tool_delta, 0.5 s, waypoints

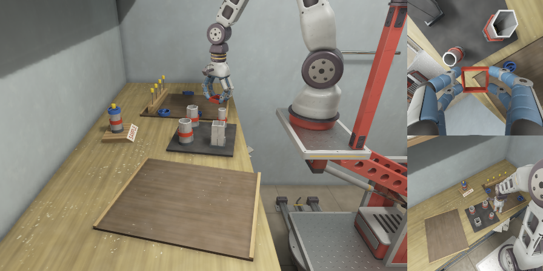R 59 399 1074, 0 100 1, -78 0 62, 47, tips 19 -31 146, 18 32 146, -18 32 146, -18 -31 146. Base. Camera 531, 0 48 88, 100 -1 0

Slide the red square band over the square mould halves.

R653381490501501441485t500511498i500484496m500484496r500516496 B500500500
